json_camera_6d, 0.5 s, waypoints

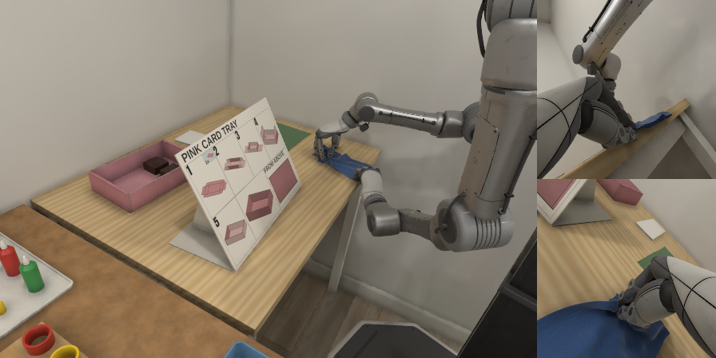R 203 -80 1290, -7 84 54, -99 -14 9, 0, tips 17 42 135, 26 55 136, 6 55 136, -11 52 132. L 319 1 1194, -9 -6 99, -3 100 5, 0, tips 17 -41 135, 22 -55 136, 7 -55 137, -12 -52 131. Base. Camera 630, 7 -84 -54
{"right": {"position": [0.203, -0.080, 1.290], "rotation": [-0.149, 0.525, -0.838, -0.986, -0.141, 0.087], "gripper": 0.000, "thumb": [0.017, 0.042, 0.135], "index": [0.026, 0.055, 0.136], "middle": [0.006, 0.055, 0.136], "ring": [-0.011, 0.052, 0.132]}, "left": {"position": [0.319, 0.001, 1.194], "rotation": [0.995, 0.020, 0.096, -0.026, 0.998, 0.055], "gripper": 0.000, "thumb": [0.017, -0.041, 0.135], "index": [0.022, -0.055, 0.136], "middle": [0.007, -0.055, 0.137], "ring": [-0.012, -0.052, 0.131]}, "base": [0.000, 0.000, 0.000]}

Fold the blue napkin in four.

{"right": {"position": [0.206, -0.092, 1.282], "rotation": [-0.150, 0.523, -0.839, -0.986, -0.141, 0.088], "gripper": 0.000, "thumb": [0.020, 0.066, 0.125], "index": [0.022, 0.041, 0.130], "middle": [0.006, 0.048, 0.132], "ring": [-0.011, 0.053, 0.132]}, "left": {"position": [0.320, -0.014, 1.185], "rotation": [0.995, 0.020, 0.095, -0.024, 0.999, 0.044], "gripper": 0.000, "thumb": [0.020, -0.067, 0.125], "index": [0.021, -0.040, 0.130], "middle": [0.006, -0.044, 0.132], "ring": [-0.012, -0.052, 0.131]}, "base": [0.000, 0.000, 0.000]}
